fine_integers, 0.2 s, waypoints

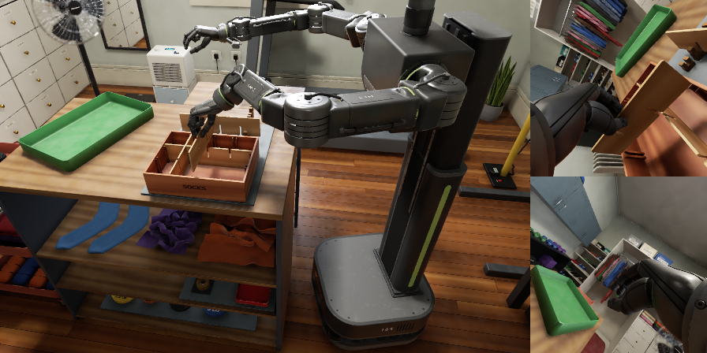R 658 -440 812, 76 12 -64, 64 10 76, 13, tips 12 27 105, 20 52 105, 5 52 105, -8 34 56, -18 33 50. L 621 -8 728, 24 20 -95, -94 30 -18, 0, tips 12 -34 104, 20 -44 105, 5 -45 105, -9 -36 47, -18 -35 43. Base. Camera 523 908 1320, -7 -76 -64, -99 11 -2
65798,-44007,81195,15840,18532,8592,1285,1226,2665,10480,2003,5194,10531,549,5225,10537,-820,3364,5551,-1803,3297,4989,62058,-841,72800,-16887,22613,162,0,1250,-3377,10364,1992,-4400,10521,471,-4458,10457,-865,-3589,4719,-1828,-3521,4269,0,0,0

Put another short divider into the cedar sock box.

65797,-44005,81201,15840,18531,8597,1322,1224,2667,10483,1995,5184,10529,546,5179,10538,-825,3379,5532,-1785,3307,4992,62091,-843,72363,-16927,22454,81,0,1721,-6217,8844,1547,-2709,9630,416,-3088,9595,-895,-3529,4699,-1782,-3473,4308,-1,7,1
